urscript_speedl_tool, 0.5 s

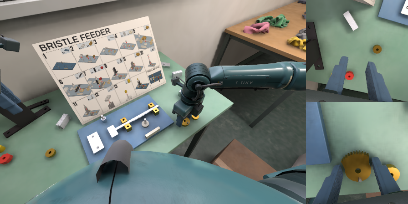R 121 442 283, 1 100 0, 73 -1 68, 48. L -369 275 222, 0 100 0, 61 0 -79, 30. Base. Head -12 50. Camera 1258, 0 77 64, 100 0 0

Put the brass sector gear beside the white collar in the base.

speedl(in_tool([0.001, 0.001, 0.004, 0.00, 0.00, 0.00]), a=5) # right
rq_move(238) # right
speedl(in_tool([0.000, 0.000, 0.000, 0.00, 0.00, 0.00]), a=5) # left
rq_move(186) # left
set_base([0.000, 0.000, 0.000])
set_head([0.00, 0.00])
